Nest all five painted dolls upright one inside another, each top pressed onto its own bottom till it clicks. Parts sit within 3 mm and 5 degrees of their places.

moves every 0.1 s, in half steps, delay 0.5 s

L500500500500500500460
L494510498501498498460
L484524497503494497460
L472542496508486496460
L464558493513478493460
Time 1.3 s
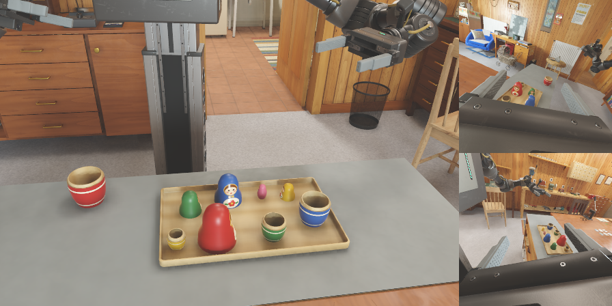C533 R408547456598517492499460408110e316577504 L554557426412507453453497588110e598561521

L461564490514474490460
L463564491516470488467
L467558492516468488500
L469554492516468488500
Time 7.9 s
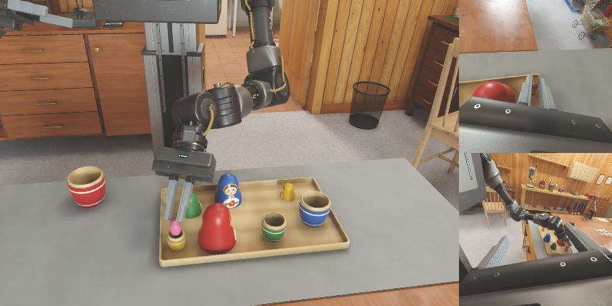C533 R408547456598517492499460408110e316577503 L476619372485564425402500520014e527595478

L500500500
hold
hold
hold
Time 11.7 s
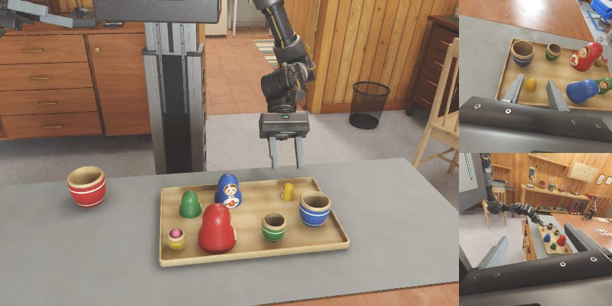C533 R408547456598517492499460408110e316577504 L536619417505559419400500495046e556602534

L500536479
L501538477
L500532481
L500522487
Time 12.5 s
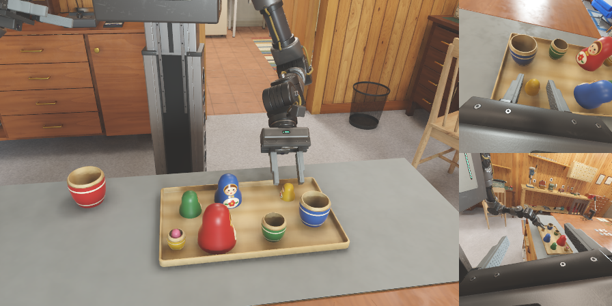C533 R408547456598517492499460408110e316577504 L536628412505559419400500494046e553604531

hold
hold
hold
hold
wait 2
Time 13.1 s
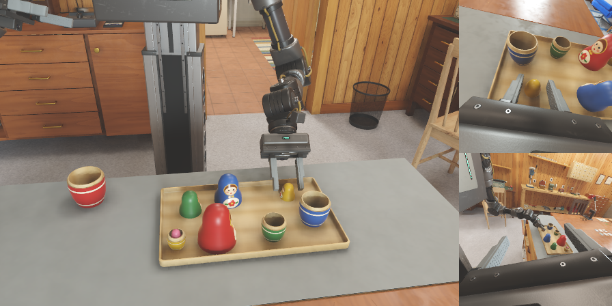C533 R408547456598517492499460408110e316577504 L536629411505559419400500494046e553604530

hold
L500482500e499502497
L498464499
L488452492
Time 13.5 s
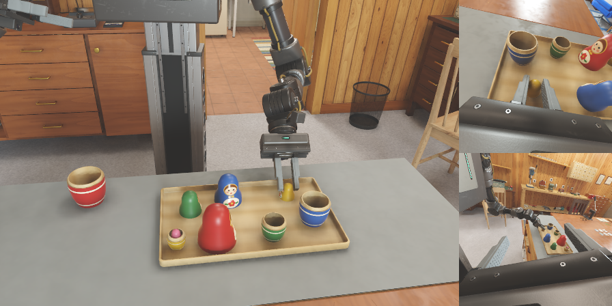C533 R408547456598517492499460408110e316577504 L536629411505559419400500494025e553604530

L474450482500502500500
L451450468500506500500
L432450456499508502500
L422452449500508500500e455508423
L417456445500510500500e447504421
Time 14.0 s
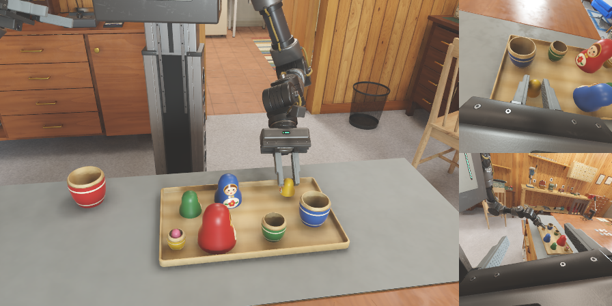C533 R408547456598517492499460408110e316577503 L535625411505559419400500494025e553604530

L413462444500512500500e449500421
L413466444500512500500e453494423
L412474446500512500500
L411478443500514500500
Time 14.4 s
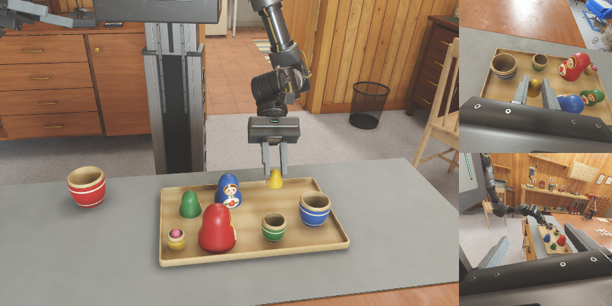C533 R408547456598517492499460408110e316577503 L525614404501559419400500498025e551604520

L409486442500514500500e467478425
L409494442499512502500e474472427
L412512446499510502500
L419528450500510500500
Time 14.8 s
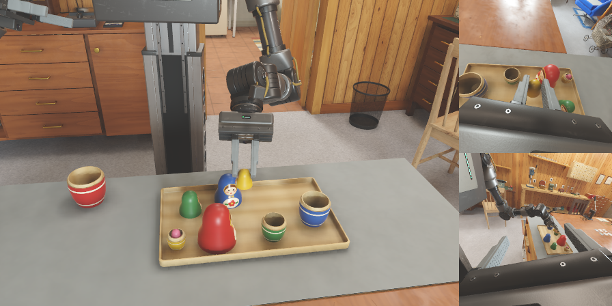C533 R408547456598517492499460408110e316577503 L504606390494559419400500507025e538604499

L440544463500508500500
L462550476
L480546490499504502500
L494534498
